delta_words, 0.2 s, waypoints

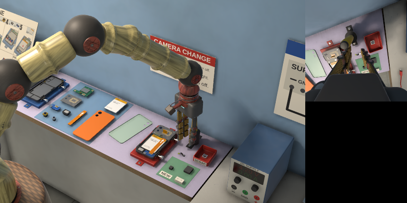R 124 1215 1326, 2 100 1, 64 0 -77, 34. Camera 1280, 0 62 78, 100 0 0

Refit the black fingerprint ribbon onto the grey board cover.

R left 7 down 5 near 8 tipaway 1 cw 19 tipright 1 close 21
